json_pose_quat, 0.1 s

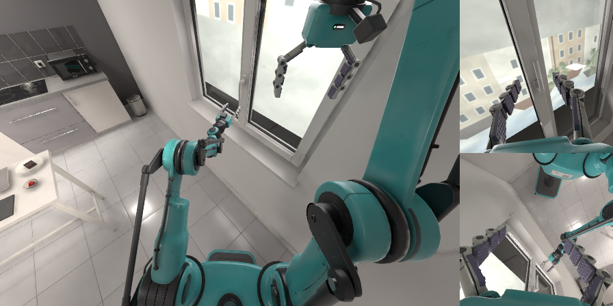R 403 -155 1778, 0 0 -100, 0 100 0, 116. L 894 32 1413, 94 -35 6, 35 94 0, 70. Camera 53 4 1975, 64 3 -77, 5 -100 0
{"right": {"position": [0.403, -0.155, 1.778], "rotation": [0.001, 0.000, -1.000, 0.000], "gripper": 0.116}, "left": {"position": [0.894, 0.032, 1.413], "rotation": [0.716, 0.122, 0.675, -0.129], "gripper": 0.070}}

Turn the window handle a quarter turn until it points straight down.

{"done": true}
